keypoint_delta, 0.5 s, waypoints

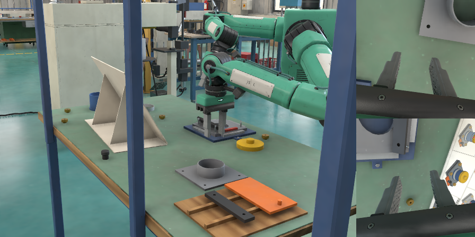R 107 315 1542, -39 88 -26, -56 -45 -70, 42. L 115 388 1193, 0 100 2, -85 1 -52, 42. Base. Camera 1262, 0 28 96, 100 -1 0

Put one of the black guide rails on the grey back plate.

R571597461455476454450445490 L500505307498499496498501497 B500500500
